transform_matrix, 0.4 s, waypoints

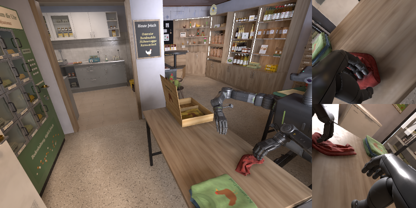R 500 -185 902, 12 29 -95, 35 88 31, 62, tips 15 8 124, 21 85 125, 4 85 125, -12 86 121, -28 88 109. L 379 23 826, 9 -3 -100, -96 26 -10, 27, tips 15 -26 124, 21 -68 125, 4 -68 125, -13 -69 122, -27 -71 109. Base. Camera 1169 528 1543, -23 -88 -42, -96 28 -6
right matrix: -0.929 0.351 0.117 0.500 0.370 0.883 0.288 -0.185 -0.002 0.310 -0.951 0.902; gripper: 0.062; thumb: 0.015 0.008 0.124; index: 0.021 0.085 0.125; middle: 0.004 0.085 0.125; ring: -0.012 0.086 0.121; little: -0.028 0.088 0.109
left matrix: -0.262 -0.961 0.093 0.379 -0.965 0.260 -0.030 0.023 0.004 -0.098 -0.995 0.826; gripper: 0.027; thumb: 0.015 -0.026 0.124; index: 0.021 -0.068 0.125; middle: 0.004 -0.068 0.125; ring: -0.013 -0.069 0.122; little: -0.027 -0.071 0.109
base: 0.000 0.000 0.000

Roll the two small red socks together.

right matrix: -0.929 0.351 0.117 0.500 0.370 0.883 0.288 -0.185 -0.002 0.311 -0.951 0.902; thumb: 0.015 0.007 0.124; index: 0.021 0.084 0.126; ring: -0.012 0.086 0.122
left matrix: -0.268 -0.958 0.103 0.378 -0.963 0.266 -0.029 0.023 0.000 -0.107 -0.994 0.823; gripper: 0.025; thumb: 0.015 -0.027 0.124; index: 0.021 -0.065 0.125; middle: 0.004 -0.065 0.125; ring: -0.013 -0.065 0.122; little: -0.027 -0.068 0.109
